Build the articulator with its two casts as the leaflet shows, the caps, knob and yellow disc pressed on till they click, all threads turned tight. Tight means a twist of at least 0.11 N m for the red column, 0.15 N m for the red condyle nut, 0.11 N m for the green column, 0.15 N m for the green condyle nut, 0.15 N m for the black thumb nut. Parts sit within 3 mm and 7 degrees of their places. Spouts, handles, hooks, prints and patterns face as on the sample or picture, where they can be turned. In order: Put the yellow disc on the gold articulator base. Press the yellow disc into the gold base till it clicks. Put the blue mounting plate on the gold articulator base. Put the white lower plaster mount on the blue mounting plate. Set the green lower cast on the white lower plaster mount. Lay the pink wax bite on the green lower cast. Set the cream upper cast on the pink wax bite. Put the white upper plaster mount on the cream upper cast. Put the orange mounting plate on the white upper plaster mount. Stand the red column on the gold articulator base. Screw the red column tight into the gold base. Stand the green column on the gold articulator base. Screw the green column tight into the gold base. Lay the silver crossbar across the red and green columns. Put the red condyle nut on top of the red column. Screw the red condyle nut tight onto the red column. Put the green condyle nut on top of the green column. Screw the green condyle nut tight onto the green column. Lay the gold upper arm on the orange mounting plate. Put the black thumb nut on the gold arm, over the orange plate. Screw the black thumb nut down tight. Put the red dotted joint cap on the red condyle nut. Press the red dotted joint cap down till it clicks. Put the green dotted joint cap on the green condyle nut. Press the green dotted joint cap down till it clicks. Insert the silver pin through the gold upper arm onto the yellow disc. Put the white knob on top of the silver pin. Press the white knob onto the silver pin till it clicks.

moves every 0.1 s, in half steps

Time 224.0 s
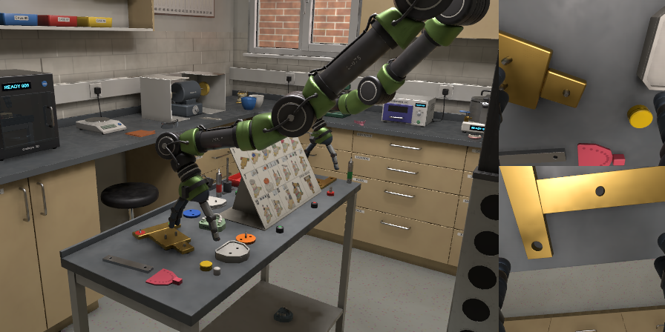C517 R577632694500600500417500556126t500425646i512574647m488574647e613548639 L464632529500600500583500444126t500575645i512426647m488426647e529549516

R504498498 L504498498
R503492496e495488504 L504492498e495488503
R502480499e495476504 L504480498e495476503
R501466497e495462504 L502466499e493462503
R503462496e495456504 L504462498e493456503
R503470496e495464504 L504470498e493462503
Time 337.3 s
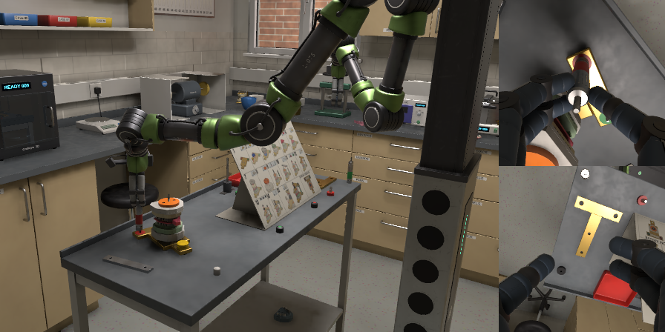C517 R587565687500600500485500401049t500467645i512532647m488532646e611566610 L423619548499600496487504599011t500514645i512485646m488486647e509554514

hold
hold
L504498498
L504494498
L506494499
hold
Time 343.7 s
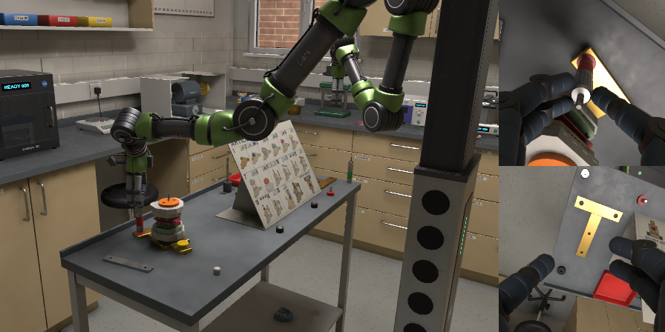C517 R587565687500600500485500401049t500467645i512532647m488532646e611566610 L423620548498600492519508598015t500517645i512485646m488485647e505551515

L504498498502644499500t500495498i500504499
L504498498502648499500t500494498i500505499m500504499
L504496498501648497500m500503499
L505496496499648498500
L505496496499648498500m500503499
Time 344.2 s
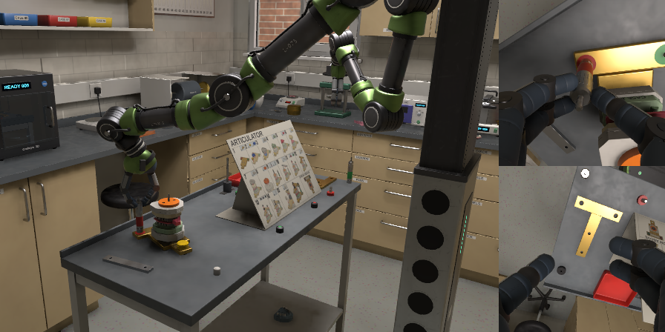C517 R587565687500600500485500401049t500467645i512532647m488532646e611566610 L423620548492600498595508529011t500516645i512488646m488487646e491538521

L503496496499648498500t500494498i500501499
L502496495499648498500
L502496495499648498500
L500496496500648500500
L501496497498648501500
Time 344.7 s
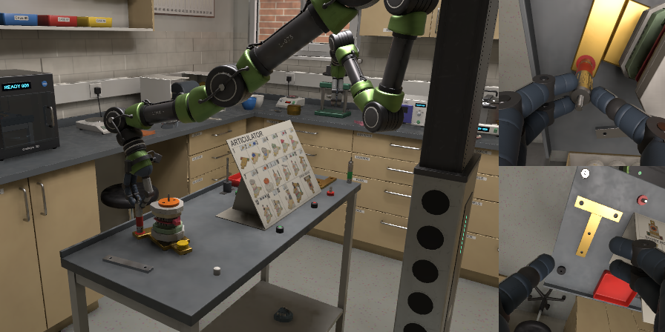C517 R587565687500600500485500401049t500467645i512532647m488532646e611566610 L423620547495600506570508429011t500516645i512488645m488487646e489534527

L499496498498648501500
L499496498499648503500
L499496498499648503500
L499496498499648503500
L500496500499648503500
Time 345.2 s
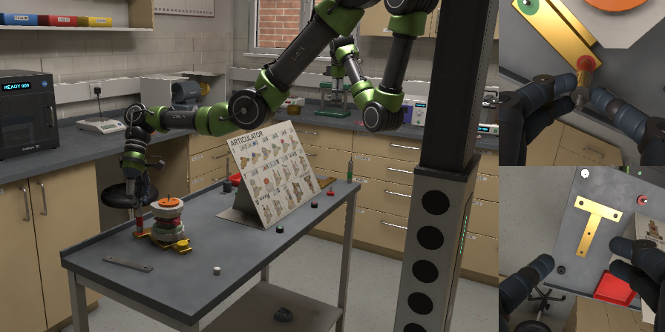C517 R587565687500600500485500401049t500467645i512532647m488532646e611566610 L422620547502600508481508402011t500516645i512488645m488487646e503547526

L500496500499648503500
L501496502501650502500
L501498502501650502500
L501498502502646504500
L501496502502626504500
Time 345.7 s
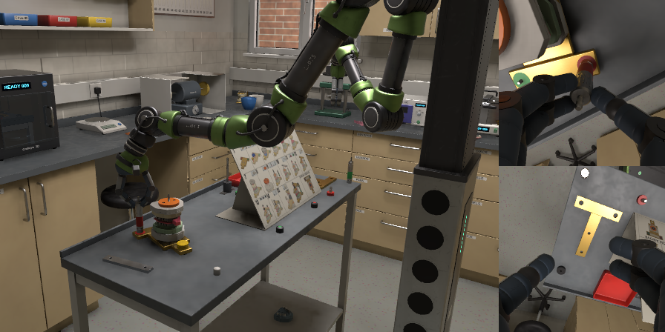C517 R586565687500600500485500401049t500467645i512532647m488532646e611566610 L422620547509600501404509472011t500516645i512488645m488487646e515556520

L501496502502600504500
L501496502504562503500
L503496501504532503500
Lt500496499i500501500
Lt500497499m500502499
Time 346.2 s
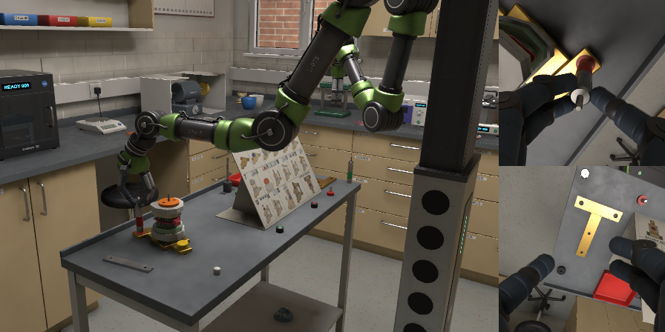C517 R587565687500600500485500401049t500467645i512532647m488532646e611566610 L422620547507600498402507518011t500516645i512488645m488487646e517558517

hold
hold
hold
L502498499500484500500t500497499i500501500
L502498499500466500500t500499500i500501500m500501500
L504498498499428498500t500501500i500499500m500499500
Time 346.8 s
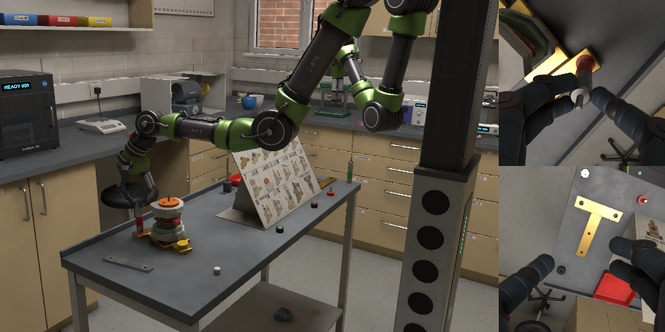C517 R587565687500600500485500401049t500467645i512532647m488532646e611566610 L422620547507600499400507506012t500516645i512488646m488486646e517558517

L504498498500396500500t500502500i500497500m500498500
L504498498500370500500
L503498496498358501500
L501496497498352501500
L501494497498352501500
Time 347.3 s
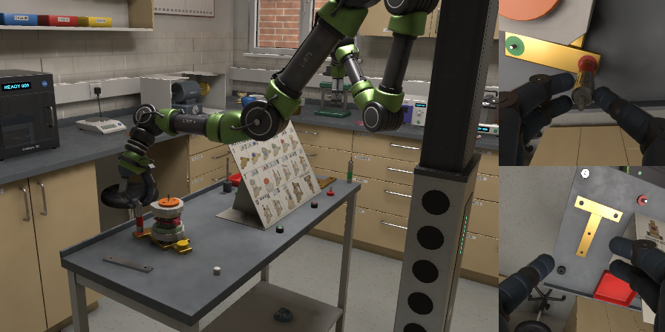C517 R587565687500600500485500401049t500467645i512532647m488532646e611566610 L423620547506600506438508422017t500519645i512485646m488485646e511553523

L501494497498352501500
L503494496498352501500
L503494496498352501500
L504496498497352499500
L504496498499352498500
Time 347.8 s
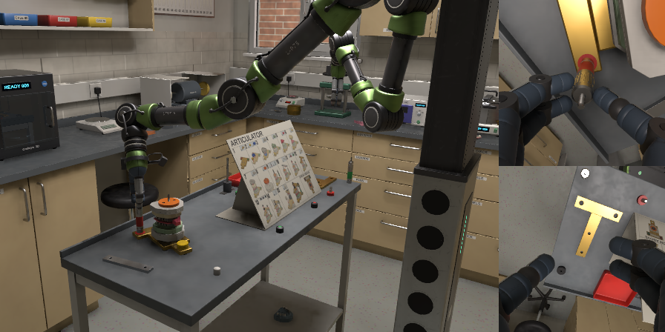C517 R587565687500600500485500401049t500467645i512532647m488532646e611566610 L422619548497600507541508409017t500519645i512485646m488485646e496541528

L505496497499352498500t500499499
L505496497499354498500
L504496498499354498500
L504496498499352498500
L504496498500352500500t500499500
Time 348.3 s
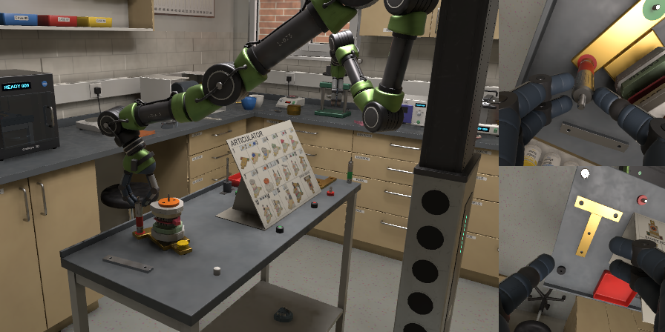C517 R587565687500600500485500401049t500467645i512532647m488532646e611566610 L422619548492600500599508493017t500519645i512485646m488485646e487532525

L504498498502352499500
L504498500502352499500
L504500500502352499500
L503500501502352499500
L503500501502352499500
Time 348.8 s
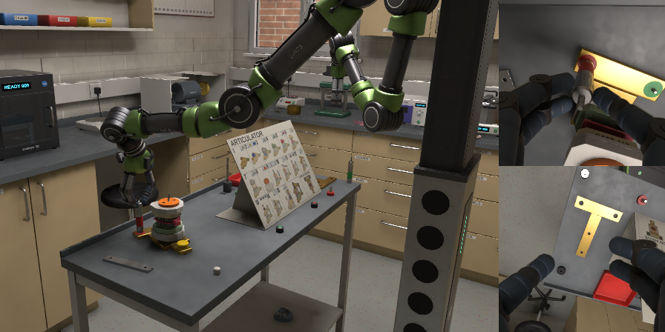C517 R587565687500600500485500401049t500467645i512532647m488532646e611566610 L422620548496600493552508585017t500518645i512485646m488485646e497544517

L503498501502354499500
L504498500503372501500t500499500
L502498499503396501500
L503498501501434502500
Lt500501500
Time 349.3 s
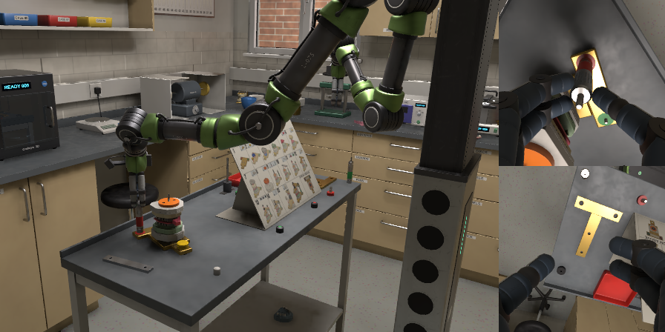C517 R587565687500600500485500401049t500467645i512532647m488532646e611566610 L422619548502600493476507597016t500518645i512485646m488485646e509554514

L502500499
L504500498500498500500t500500501i500499500m500499500
Li500498500m500498500
Lt500500501
L502498499500506500500t500499500i500499501
L502498499500520500500t500496499i500502500m500503500
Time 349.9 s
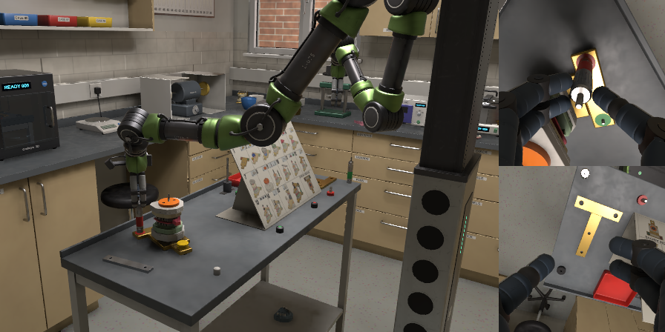C517 R587565687500600500485500401049t500467645i512532647m488532646e611566610 L423620548502600493475507596018t500518646i512483646m488483646e510554514

L502498499500548500500t500497500i500501501m500501501
L504498498500588500500t500499500
L503500496500620500500t500497499i500501500m500500499
L504500498502640499500t500493497i500504498m500503498
L504498498502646499500
